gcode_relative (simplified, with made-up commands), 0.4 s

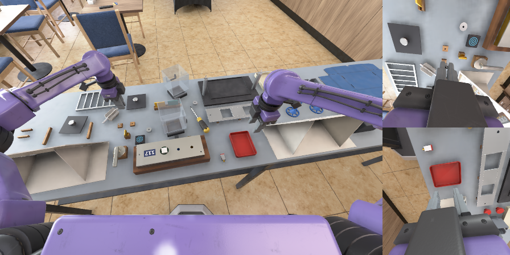R 450 -253 184, 1 0 -100, 98 18 1, 34. L 572 317 164, -1 0 -100, -100 -9 1, 8. Base. Head 0 57. Camera 120 0 682, 54 0 -84, 0 -100 0

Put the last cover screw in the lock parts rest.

T2 G91 G1 X0.2 Y0.2 Z-74.6 A0.2 B-0.2 C-0.4 S0.0
